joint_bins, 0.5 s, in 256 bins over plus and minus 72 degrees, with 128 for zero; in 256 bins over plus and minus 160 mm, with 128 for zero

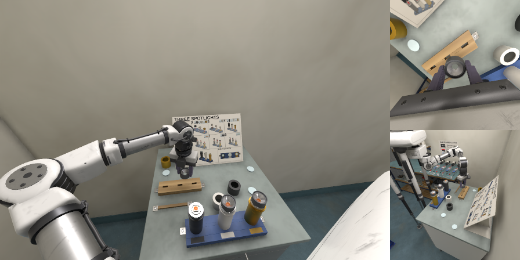R joints -31 105 86 115 -105 -87 -40, 631 -205 1014, 1 -1 -100, -70 -72 -1, 47. Torso joints 671. Base. Camera 249 -44 1486, 75 -42 -51, -49 -87 0

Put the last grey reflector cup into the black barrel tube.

116 133 103 155 111 120 107 85 128 128 128 128
